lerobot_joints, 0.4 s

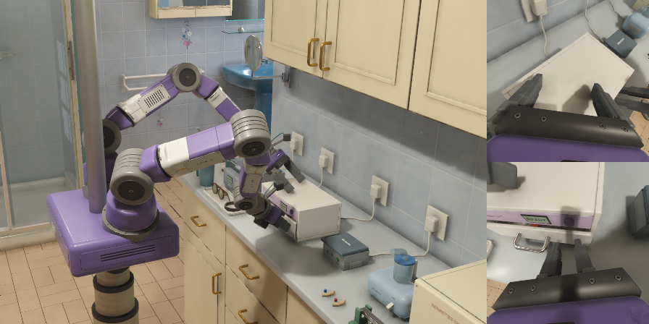R joints 24 52 20 126 7 -40 129, 515 -114 57, 71 23 -67, 30 -95 0, 27. L joints -6 54 -6 86 69 24 65, 631 8 133, 46 -59 -66, -79 -61 0, 94. Torso joints 291. Camera -368 -1601 905, 42 84 -35, 90 -44 2
{"right_j1.pos": 23.7, "right_j2.pos": 51.9, "right_j3.pos": 20.4, "right_j4.pos": 125.7, "right_j5.pos": 7.2, "right_j6.pos": -40.3, "right_j7.pos": 129.3, "right_grip.pos": 29, "left_j1.pos": -5.8, "left_j2.pos": 54.5, "left_j3.pos": -5.7, "left_j4.pos": 86.1, "left_j5.pos": 69.1, "left_j6.pos": 23.7, "left_j7.pos": 65.0, "left_grip.pos": 100, "t1.pos": 291.4}

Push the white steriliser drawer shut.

{"right_j1.pos": 23.2, "right_j2.pos": 52.4, "right_j3.pos": 20.3, "right_j4.pos": 123.6, "right_j5.pos": 7.9, "right_j6.pos": -38.8, "right_j7.pos": 128.8, "right_grip.pos": 29, "left_j1.pos": -6.0, "left_j2.pos": 55.1, "left_j3.pos": -6.3, "left_j4.pos": 85.6, "left_j5.pos": 68.6, "left_j6.pos": 23.9, "left_j7.pos": 65.7, "left_grip.pos": 100, "t1.pos": 291.3}
